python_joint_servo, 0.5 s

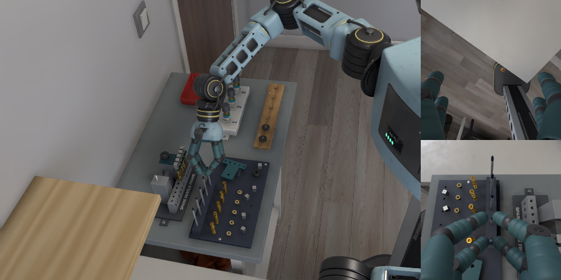R joints 92 86 -112 108 -70 44 -138, 464 -321 114, 32 47 -82, 82 -57 0, 4, tips 19 -11 131, 19 10 131, -19 10 131, -19 -10 131. L joints 150 46 -147 109 -56 75 -52, 443 260 285, 0 0 -100, 0 -100 0, 112, tips 19 66 131, 19 -66 131, -19 -66 131, -19 66 131. Torso joints 779. Base. Camera 628 460 1072, -16 -66 -73, -93 35 -11
right.servo_j([1.614, 1.504, -1.963, 1.881, -1.213, 0.762, -2.402])
right.gripper.move(0.004)
right.move_thumb(0.019, -0.011, 0.131)
right.move_index(0.019, 0.010, 0.131)
right.move_middle(-0.019, 0.010, 0.131)
right.move_ring(-0.019, -0.010, 0.131)
left.servo_j([2.622, 0.811, -2.559, 1.896, -0.972, 1.311, -0.913])
left.gripper.move(0.112)
left.move_thumb(0.019, 0.066, 0.131)
left.move_index(0.019, -0.066, 0.131)
left.move_middle(-0.019, -0.066, 0.131)
left.move_ring(-0.019, 0.066, 0.131)
torso.move(0.779)
base.move(0.000, 0.000, 0.000)

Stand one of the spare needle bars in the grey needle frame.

right.servo_j([1.648, 1.531, -1.923, 1.908, -1.224, 0.829, -2.364])
right.gripper.move(0.001)
right.move_thumb(0.019, -0.005, 0.129)
right.move_index(0.019, 0.001, 0.129)
right.move_middle(-0.019, 0.002, 0.129)
right.move_ring(-0.019, -0.002, 0.129)
left.servo_j([2.622, 0.812, -2.559, 1.897, -0.972, 1.311, -0.913])
